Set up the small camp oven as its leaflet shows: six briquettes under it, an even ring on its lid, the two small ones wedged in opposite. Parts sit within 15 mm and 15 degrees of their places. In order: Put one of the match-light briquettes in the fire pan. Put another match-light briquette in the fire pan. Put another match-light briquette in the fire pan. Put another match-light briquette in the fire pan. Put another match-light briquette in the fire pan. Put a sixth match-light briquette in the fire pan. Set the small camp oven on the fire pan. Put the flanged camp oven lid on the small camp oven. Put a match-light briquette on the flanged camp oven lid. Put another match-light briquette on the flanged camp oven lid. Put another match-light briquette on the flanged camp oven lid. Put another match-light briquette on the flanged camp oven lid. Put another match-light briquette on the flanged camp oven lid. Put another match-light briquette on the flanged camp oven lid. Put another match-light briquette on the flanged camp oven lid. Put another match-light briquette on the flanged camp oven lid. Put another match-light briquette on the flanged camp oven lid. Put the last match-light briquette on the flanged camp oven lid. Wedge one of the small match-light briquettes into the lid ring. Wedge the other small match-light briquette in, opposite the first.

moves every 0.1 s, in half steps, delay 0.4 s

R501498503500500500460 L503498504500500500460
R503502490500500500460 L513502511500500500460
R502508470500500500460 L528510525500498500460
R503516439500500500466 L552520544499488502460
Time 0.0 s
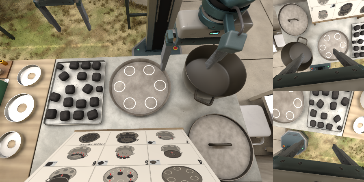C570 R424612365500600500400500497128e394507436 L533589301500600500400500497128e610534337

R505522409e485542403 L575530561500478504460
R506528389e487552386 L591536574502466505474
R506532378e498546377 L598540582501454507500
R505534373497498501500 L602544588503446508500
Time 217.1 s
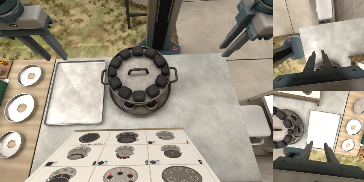C570 R424596316500600500400500498049e389549391 L577603325500600500502500400027e657551347

done
